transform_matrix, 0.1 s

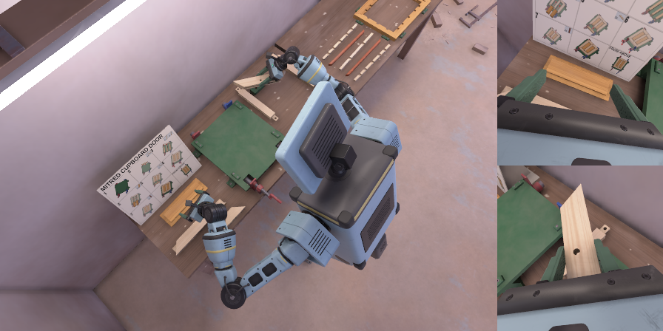R 687 -319 988, 47 58 -67, 77 -64 -1, 48. L 539 396 1004, 74 10 -67, 14 -99 1, 110. Base. Camera 82 496 2360, 25 -27 -93, -79 -61 -3
right matrix: 0.430 0.770 0.472 0.687 0.509 -0.638 0.578 -0.319 0.746 -0.008 -0.666 0.988; gripper: 0.048
left matrix: 0.659 0.136 0.739 0.539 0.095 -0.991 0.098 0.396 0.746 0.006 -0.666 1.004; gripper: 0.110
base: 0.000 0.000 0.000

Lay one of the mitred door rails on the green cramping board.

right matrix: 0.430 0.769 0.473 0.687 0.508 -0.639 0.577 -0.319 0.746 -0.008 -0.666 0.988; gripper: 0.036
left matrix: 0.659 0.136 0.739 0.539 0.095 -0.991 0.097 0.396 0.746 0.006 -0.666 1.004
base: -0.001 -0.002 0.007
